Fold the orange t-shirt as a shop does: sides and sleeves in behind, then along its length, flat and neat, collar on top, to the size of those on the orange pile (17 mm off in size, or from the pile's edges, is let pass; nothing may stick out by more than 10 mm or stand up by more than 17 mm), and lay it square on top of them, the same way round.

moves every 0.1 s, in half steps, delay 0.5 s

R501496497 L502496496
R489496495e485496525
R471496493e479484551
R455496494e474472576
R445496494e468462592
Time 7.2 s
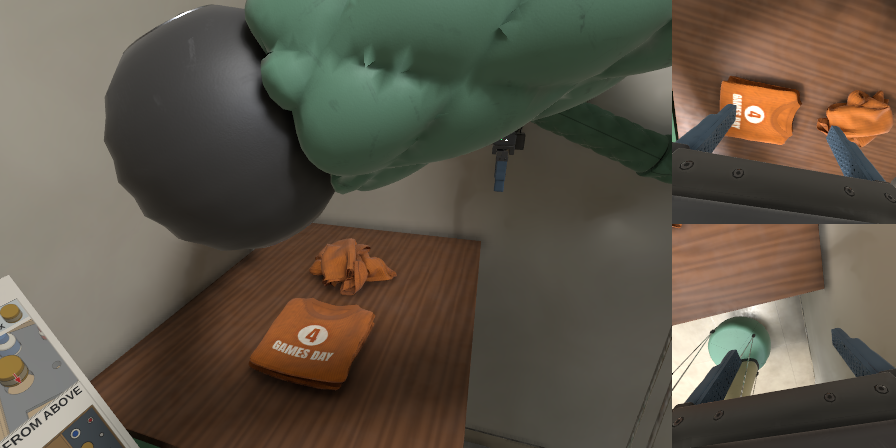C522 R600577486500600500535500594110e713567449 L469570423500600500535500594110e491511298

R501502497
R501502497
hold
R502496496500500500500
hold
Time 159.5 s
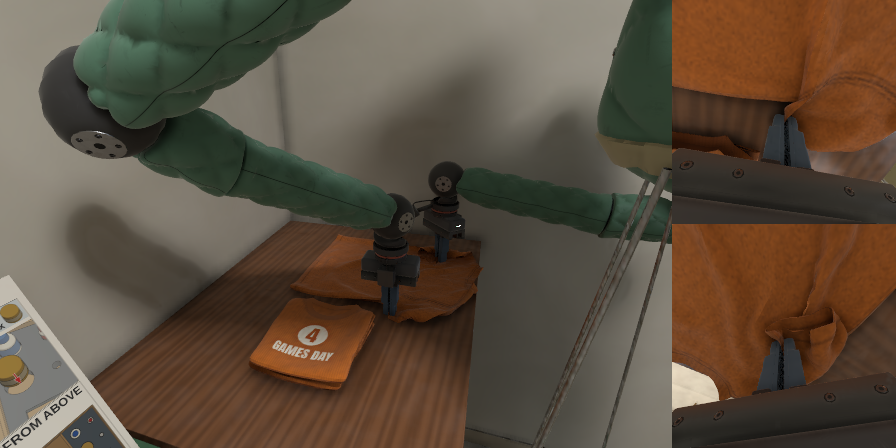C522 R567627483500600500461500592003e680582425 L527628427500600500594500465003e443511357

hold
hold
L501502497
hold
hold
hold
hold
L501500497
hold
hold
L501502497
hold
hold
hold
hold
L499500498
hold
L501502497
hold
hold
hold
hold
hold
L501500497
hold
L501502497
hold
hold
hold
hold
hold
hold
L501500497
hold
L501502497
hold
hold
hold
hold
hold
hold
hold
L501500497
hold
L501502497
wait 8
R502490499498510501500 L501496497
R504482502498518504500 L499492496
R504478502498522504500 L499490496
R502476503499522503500 L499488496
R502476503501522504500 L501486497
R502478503499522506500 L501488497
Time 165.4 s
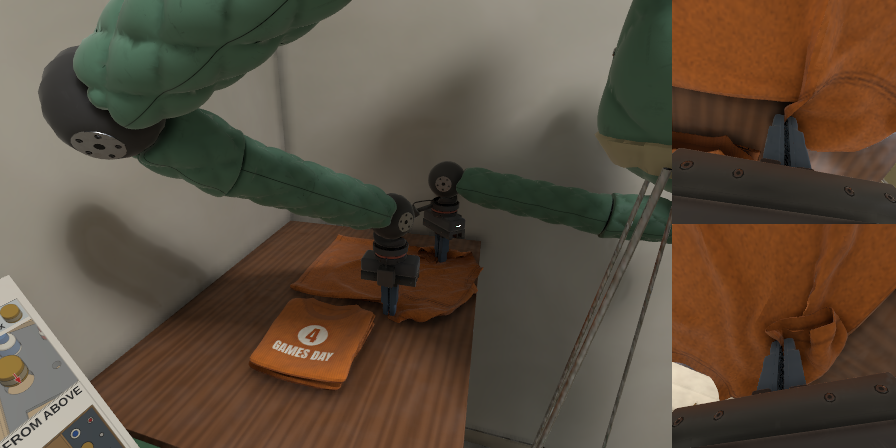C522 R567627483500600500461500592003e680582425 L527628427500600500594500465003e443511357

R504480502498522504500 L499488496
R504478502499522503500 L498488497
R505482504501524504500 L498492497
R507486507502528503500 L499494496498502501500
R508488509502530503500e475510474 L501496494497502502500
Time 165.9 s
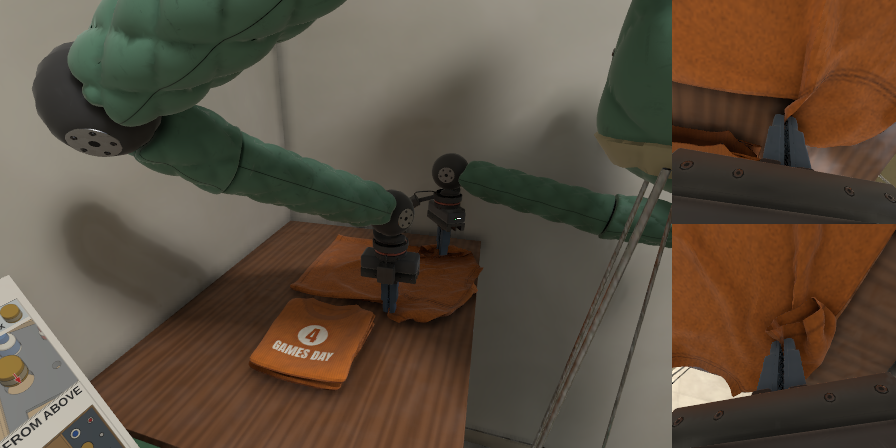C522 R568622484496600499479500598003e679583421 L527626426500600500594500465003e442510356

R507488510502530503500 L502496496497500502500
R508488509502530503500 L501496494
R507488507501530504500 L501494494498500501500
R508488509502530503500 L499496496497500502500
R508488509502530503500 L499496496
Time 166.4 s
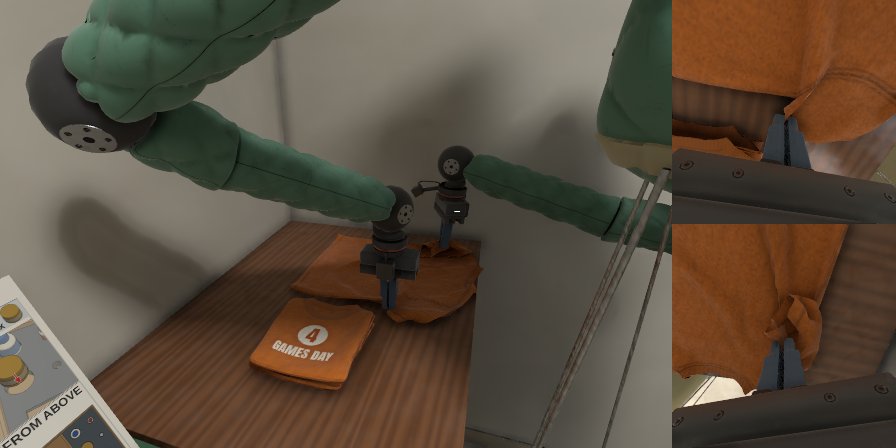C522 R569618485492600500498500600003e677585415 L526624426500600500594500465003e441509356

R508488509502528503500 L501496494497500499500
R508488509502530503500 L501496494497500499500
R507488507501530504500 L501496497497500502500
R508488509502530503500 L501496497
R508488509502530503500 L502494496498500501500
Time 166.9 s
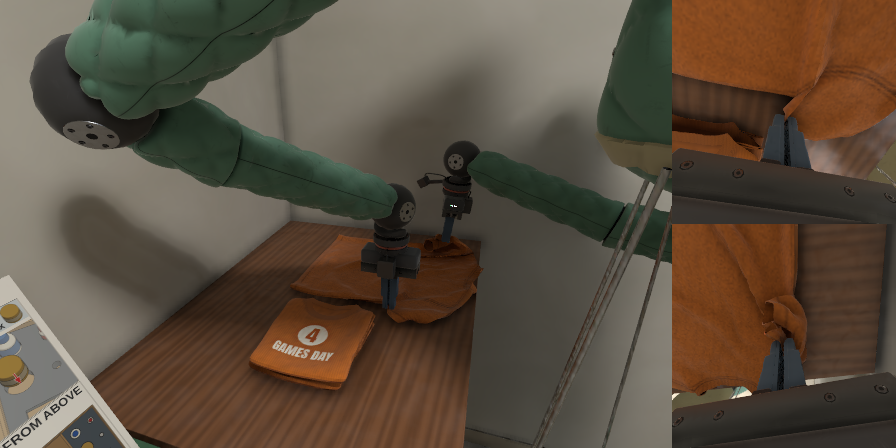C522 R571615488489599504530499596003e672588407 L526623425498600497593500465003e442508358

R508488509502530503500 L501494494498500501500
R508494509502530503500 L499496496497500502500
R510500510503530501500 L499496496
R511504512503530501500e464504479 L501496497498500501500
R511504512504530502500 L501496497497500499500
